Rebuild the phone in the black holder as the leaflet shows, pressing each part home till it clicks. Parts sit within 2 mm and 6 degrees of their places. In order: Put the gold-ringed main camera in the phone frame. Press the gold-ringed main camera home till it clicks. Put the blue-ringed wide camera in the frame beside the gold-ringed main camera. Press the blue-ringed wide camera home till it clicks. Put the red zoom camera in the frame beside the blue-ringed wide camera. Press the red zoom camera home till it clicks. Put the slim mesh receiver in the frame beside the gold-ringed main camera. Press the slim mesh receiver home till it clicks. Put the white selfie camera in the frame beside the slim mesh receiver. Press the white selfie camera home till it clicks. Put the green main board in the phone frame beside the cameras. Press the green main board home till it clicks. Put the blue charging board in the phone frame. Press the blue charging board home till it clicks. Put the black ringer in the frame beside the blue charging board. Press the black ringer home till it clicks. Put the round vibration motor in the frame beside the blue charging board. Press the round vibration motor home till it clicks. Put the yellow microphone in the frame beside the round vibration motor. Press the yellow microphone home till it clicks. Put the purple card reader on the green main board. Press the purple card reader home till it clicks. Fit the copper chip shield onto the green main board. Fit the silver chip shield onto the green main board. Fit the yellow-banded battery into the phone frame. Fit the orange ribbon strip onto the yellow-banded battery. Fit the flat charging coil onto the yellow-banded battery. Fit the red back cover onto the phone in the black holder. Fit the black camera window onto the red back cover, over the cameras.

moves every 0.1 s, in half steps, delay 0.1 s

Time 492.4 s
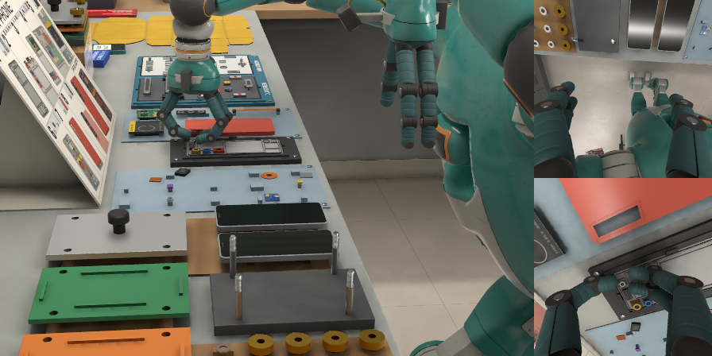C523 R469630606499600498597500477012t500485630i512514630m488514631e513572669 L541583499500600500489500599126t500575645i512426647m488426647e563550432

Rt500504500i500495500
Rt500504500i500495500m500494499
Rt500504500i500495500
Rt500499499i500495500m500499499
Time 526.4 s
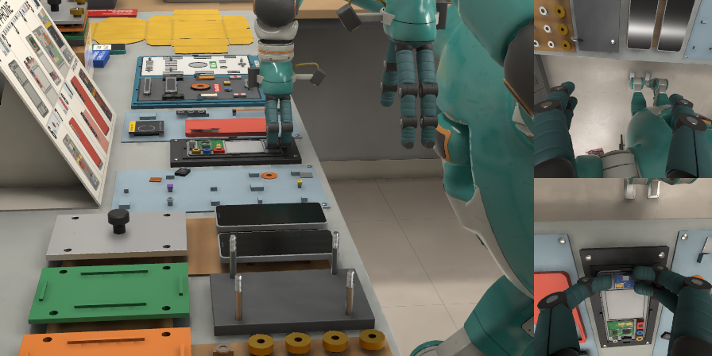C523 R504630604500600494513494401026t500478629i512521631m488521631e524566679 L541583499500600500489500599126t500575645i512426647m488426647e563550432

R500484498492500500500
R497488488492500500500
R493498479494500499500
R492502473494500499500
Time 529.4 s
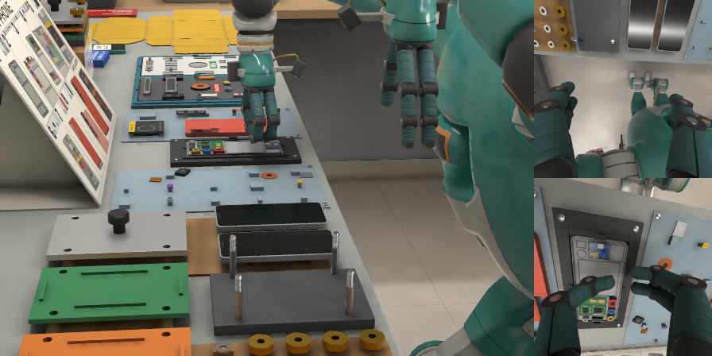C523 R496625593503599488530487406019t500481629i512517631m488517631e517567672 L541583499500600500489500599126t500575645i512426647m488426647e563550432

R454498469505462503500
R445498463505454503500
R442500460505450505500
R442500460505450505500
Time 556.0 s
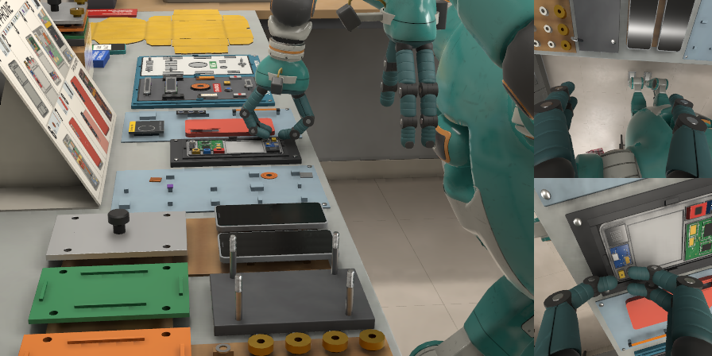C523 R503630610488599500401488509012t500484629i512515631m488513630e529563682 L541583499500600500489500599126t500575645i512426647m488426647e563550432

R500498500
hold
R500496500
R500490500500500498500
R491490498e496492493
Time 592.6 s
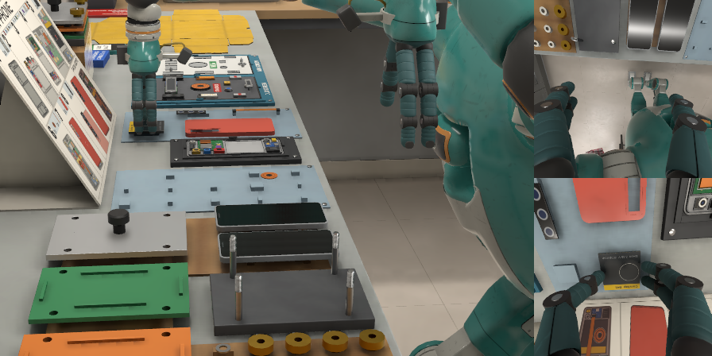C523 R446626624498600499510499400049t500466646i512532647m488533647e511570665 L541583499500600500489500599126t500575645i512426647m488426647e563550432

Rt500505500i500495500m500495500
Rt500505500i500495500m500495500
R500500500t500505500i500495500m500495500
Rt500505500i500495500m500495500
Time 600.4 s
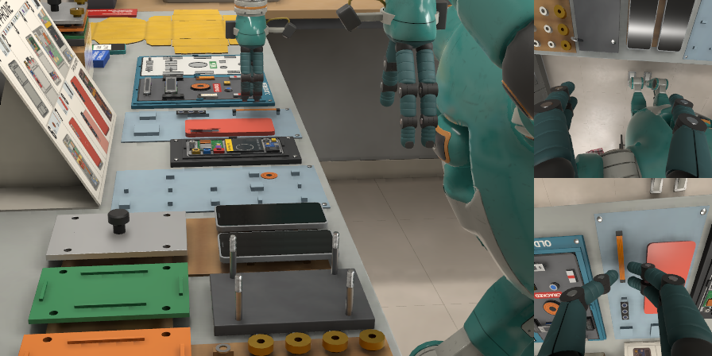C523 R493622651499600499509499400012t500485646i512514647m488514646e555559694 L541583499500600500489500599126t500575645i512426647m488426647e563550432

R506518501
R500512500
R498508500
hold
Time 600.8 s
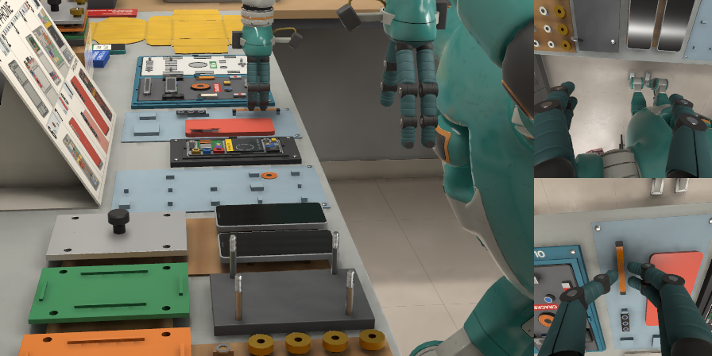C523 R495626651499600499509499400012t500485646i512514647m488514646e556559694 L541583499500600500489500599126t500575645i512426647m488426647e563550432

R500502500
R500502500
hold
hold
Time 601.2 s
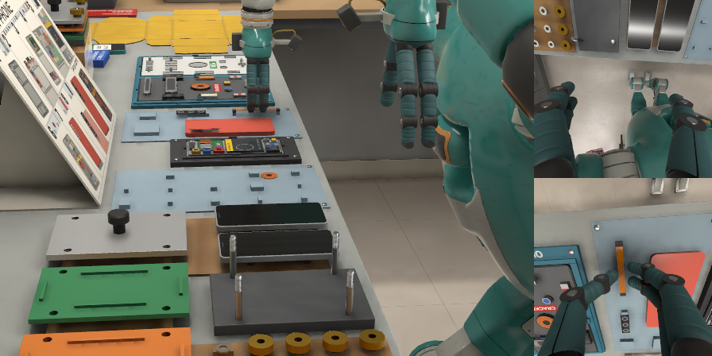C523 R495627651499600499509499400012t500485646i512514647m488514646e556559694 L541583499500600500489500599126t500575645i512426647m488426647e563550432

Rt500505500i500495500m500496500
Rm500495500
Rt500505500i500494500
Rt500505500i500494500m500495500
Rt500505500i500494500m500495500
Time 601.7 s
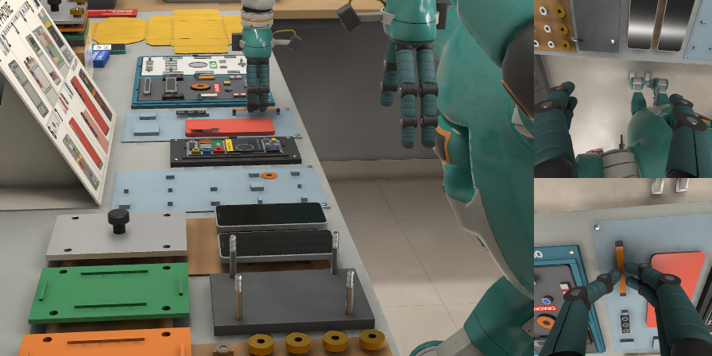C523 R495627651499600499509499400003t500489646i512510647m488510647e556559694 L541583499500600500489500599126t500575645i512426647m488426647e563550432

Rm500495500
Rt500503499i500497499m500498499
Rt500507497i500494497m500495498
hold
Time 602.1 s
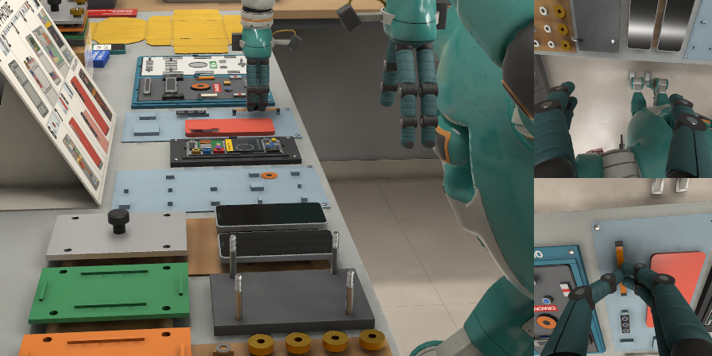C523 R495627651499600499509499400000t500494646i512505647m488505647e556559694 L541583499500600500489500599126t500575645i512426647m488426647e563550432

R500498500
R502490498
R501480494
R498474474
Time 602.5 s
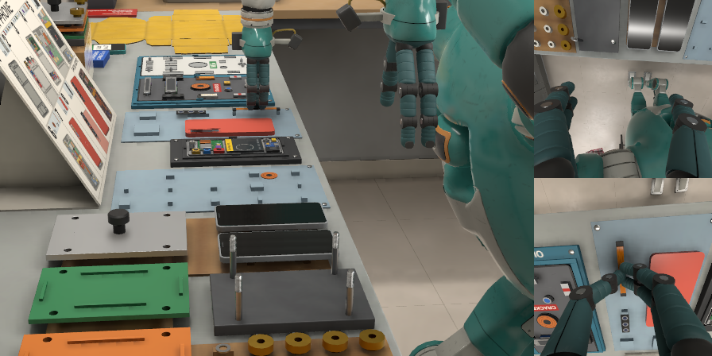C523 R495626651499600499509499400000t500495645i512504646m488504646e556559694 L541583499500600500489500599126t500575645i512426647m488426647e563550432

R496472452
R492480428
R491490412
R490496406e426506471
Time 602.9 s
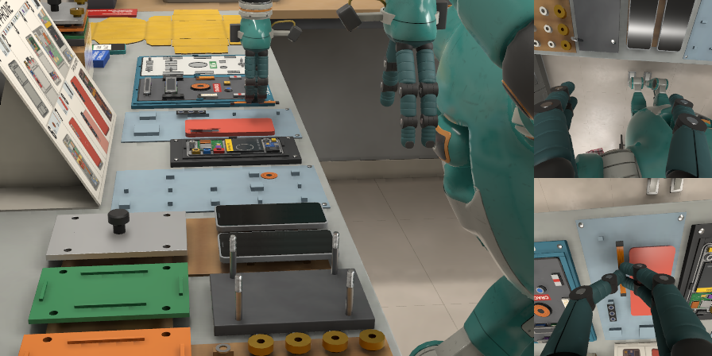C523 R494621641499600499509499400000t500495645i512504646m488504646e550560693 L541583499500600500489500599126t500575645i512426647m488426647e563550432

R490498406e424502463
R490500406
R492504410
R492504416
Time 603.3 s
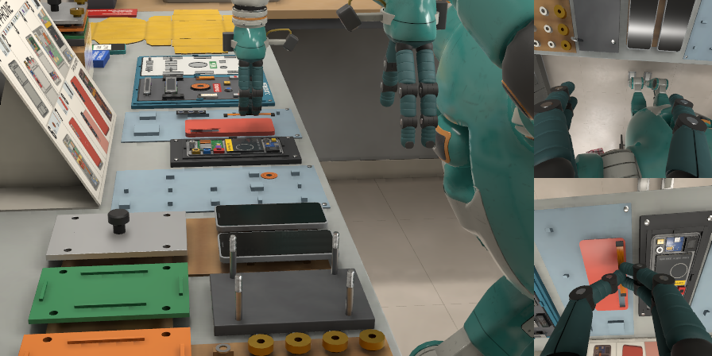C523 R492620620500600500510500400000t500495645i512504646m488504646e532562684 L541583499500600500489500599126t500575645i512426647m488426647e563550432

R492506428
R495508448
R497512470
R499514486
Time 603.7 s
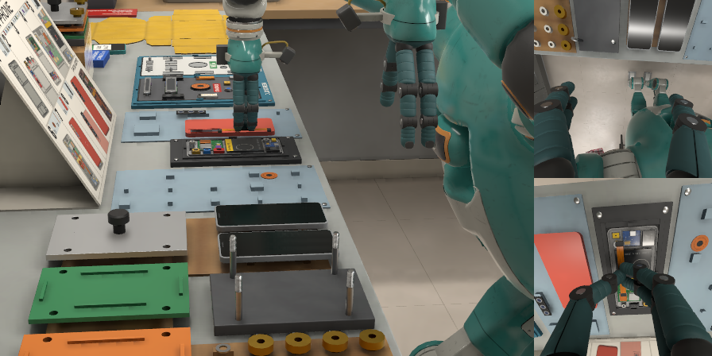C523 R491621605500600500510500400000t500495645i512504646m488504646e520564674 L541583499500600500489500599126t500575645i512426647m488426647e563550432

R499516496
R500512500
R500508502
R500506502
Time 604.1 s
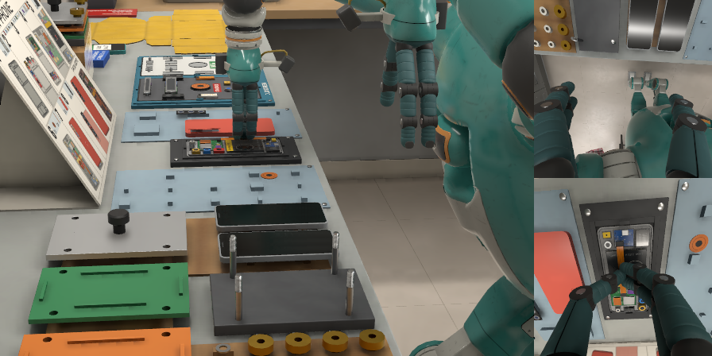C523 R491624603500600500509500400000t500495645i512504646m488504646e518565673 L541583499500600500489500599126t500575645i512426647m488426647e563550432

R500504500
hold
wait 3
R500502500
Re502492502
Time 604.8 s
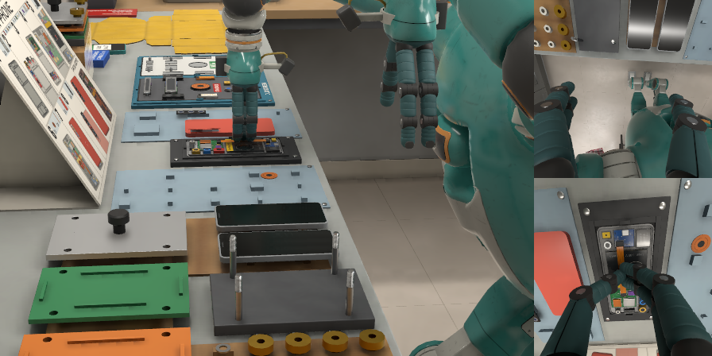C523 R491625603500600499509499400000t500495645i512504646m488504646e518566673 L541583499500600500489500599126t500575645i512426647m488426647e563550432

hold
R500500500
hold
R500504500
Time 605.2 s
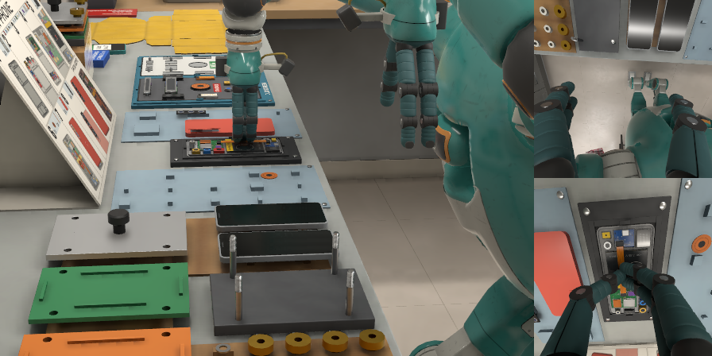C523 R491625603500600499509499400000t500495645i512504646m488504646e518565673 L541583499500600500489500599126t500575645i512426647m488426647e563550432

R502510500
R502516500
R500520500500498500500t500505498
R500526500
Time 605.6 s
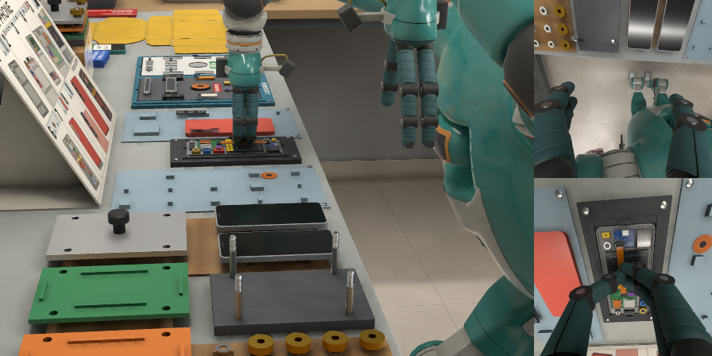C523 R491626603499600499509499400000t500496645i512503646m488504646e518565673 L541583499500600500489500599126t500575645i512426647m488426647e563550432

hold
R500528500
hold
hold
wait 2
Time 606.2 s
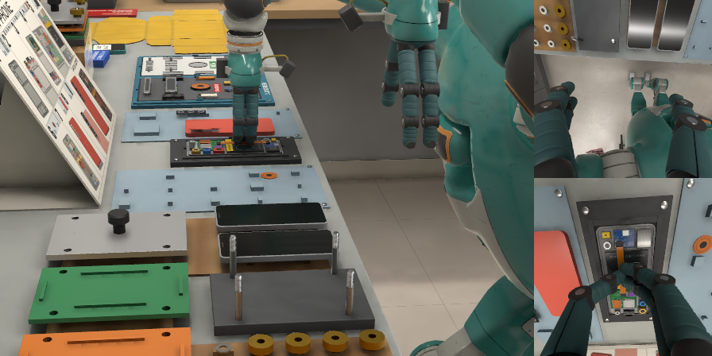C523 R491626603499600499510500401000t500495644i512503645m488504646e518565673 L541583499500600500489500599126t500575645i512426647m488426647e563550432

hold
R500514502t500504499i500497499m500498499
R500502502t500496500i500504500m500505500
R500498500t500488501i500512501m500512501
R502496500t500485501i500514501m500513501
R502492500
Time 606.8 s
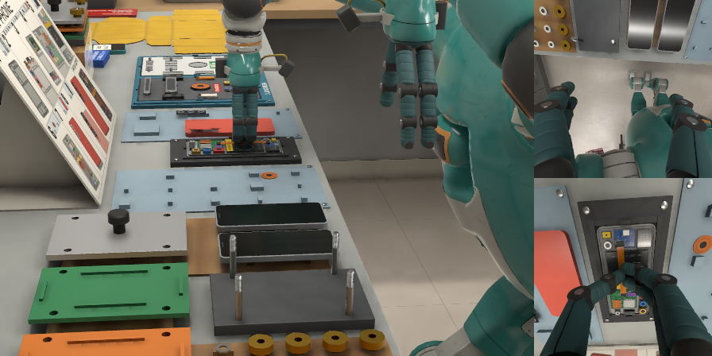C523 R490626603500600500510500401000t500492644i512507646m488508646e518565673 L541583499500600500489500599126t500575645i512426647m488426647e563550432

R500486498
R501478487
R506476472
R512482452
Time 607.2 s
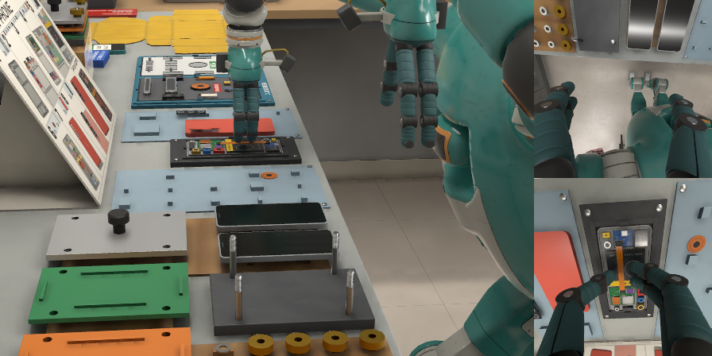C523 R491623602499600499510499401019t500481645i512518647m488517647e518564673 L541583499500600500489500599126t500575645i512426647m488426647e563550432

R517490439
R518498433500502500500
R518500431e463496445
R520502432e467494442
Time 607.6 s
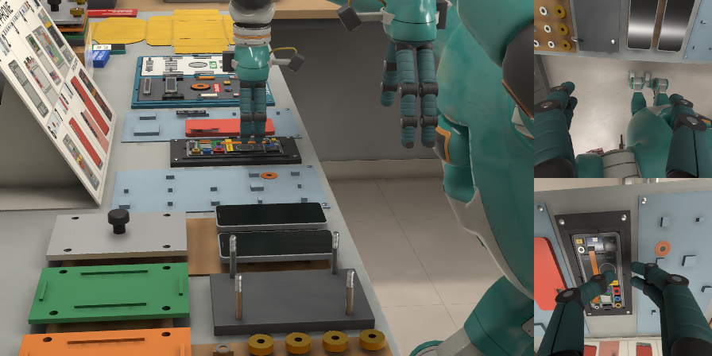C523 R495620589499600500510500400020t500481645i512518647m488518647e511564663 L541583499500600500489500599126t500575645i512426647m488426647e563550432

R519506436e470500445
R514508450e478500454
R509510467
R505512485
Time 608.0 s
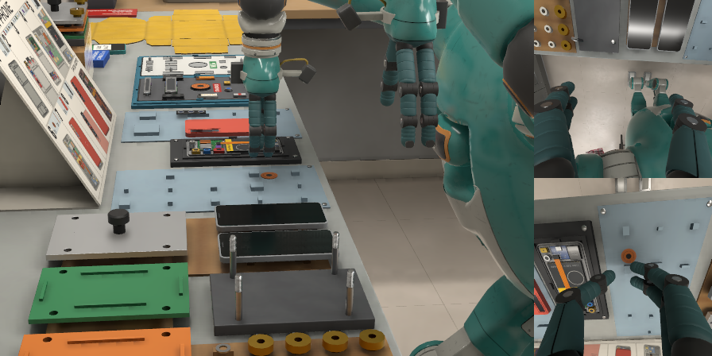C523 R498621576499600500510500400020t500481645i512518647m488518647e504563651 L541583499500600500489500599126t500575645i512426647m488426647e563550432

R501508494
R500506500
hold
hold
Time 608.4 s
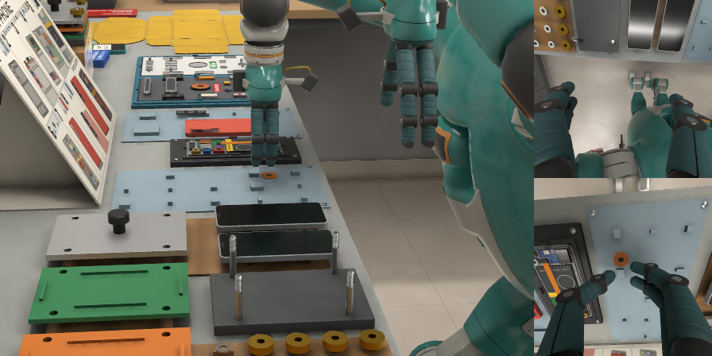C523 R499623574499600500509500400020t500481645i512518647m488518647e503564649 L541583499500600500489500599126t500575645i512426647m488426647e563551432

hold
R511512502
R521524504
R515524503
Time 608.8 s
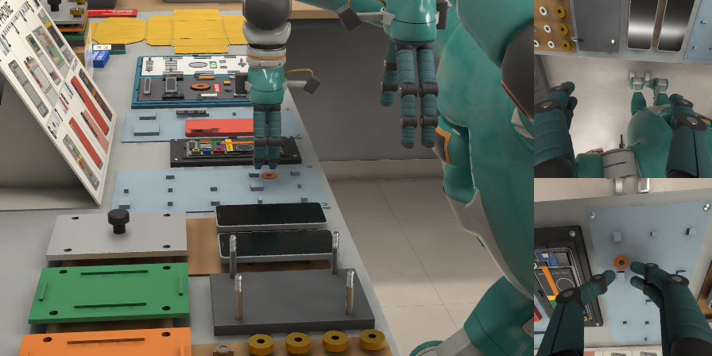C523 R501625574499600500510500400020t500481645i512518647m488518647e503564649 L541583499500600500489500599126t500575645i512426647m488426647e563551432

R504518501
R500514500
R500510500
hold
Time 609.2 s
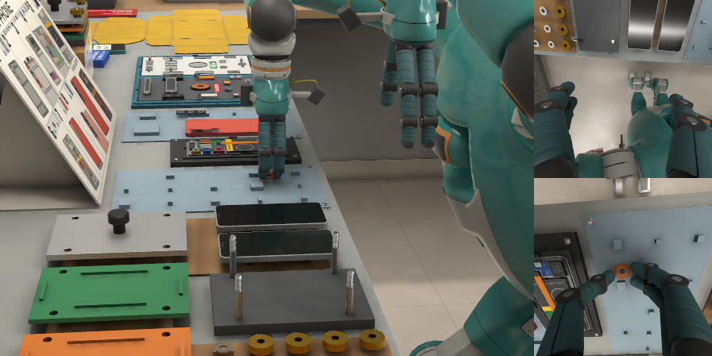C523 R502629574499600500509500400020t500481645i512518647m488518647e503566650 L541583499500600500489500599126t500575645i512426647m488426647e563551432

R502502500
hold
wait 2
Rt500505500i500495500m500495500
R498500500
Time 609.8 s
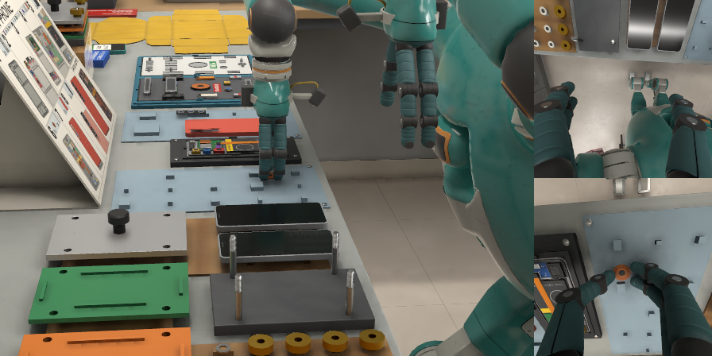C523 R502629574499600500509500400020t500481645i512518647m488518647e503567650 L541583499500600500489500599126t500575645i512426647m488426647e563551432

Ri500495500m500495500
Rt500505500i500495500m500495500
Rt500505500i500495500m500495500
Ri500495500m500495500
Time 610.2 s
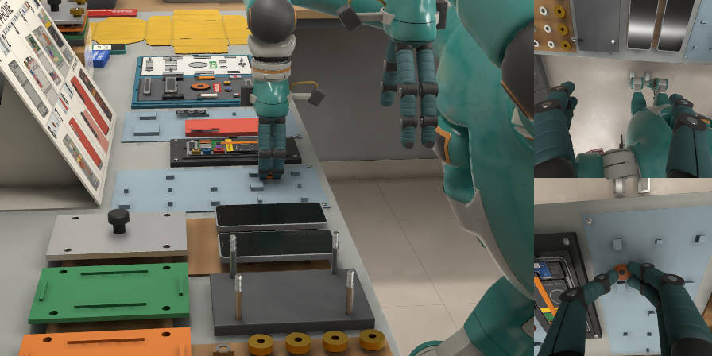C523 R502629574499600500510500400009t500486645i512513647m488512647e503567650 L541583499500600500489500599126t500575645i512426647m488426647e563551432

Rt500499500i500494500m500494500
R500502500i500494499m500494499
R500502500t500503499i500498499m500498499
Rt500508498i500497498m500497498
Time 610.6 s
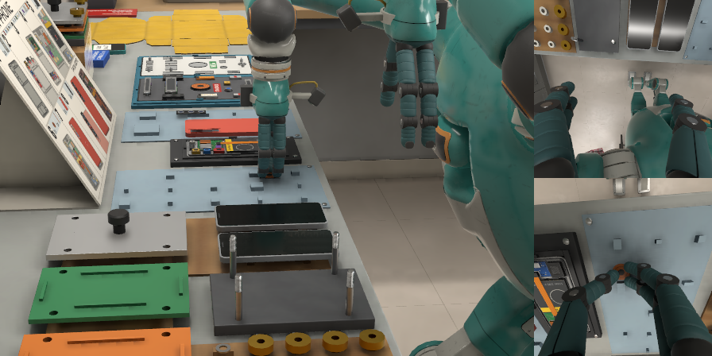C523 R502629574499600500509500400006t500485646i512509647m488508647e503567650 L541583499500600500489500599126t500575645i512426647m488426647e563551432

Rt500510496i500496497m500495497
hold
hold
Rt500509497i500494498
